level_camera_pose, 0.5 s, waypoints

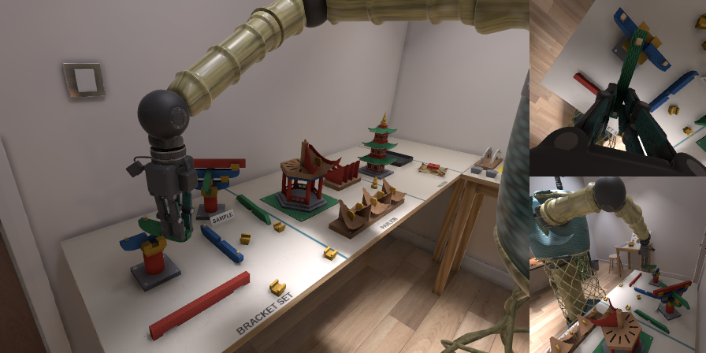R -174 330 513, 1 100 1, 38 -1 93, 15. Camera 502, 1 38 92, 100 -3 0
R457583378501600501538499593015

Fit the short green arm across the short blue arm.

R446578383500600500567500574012
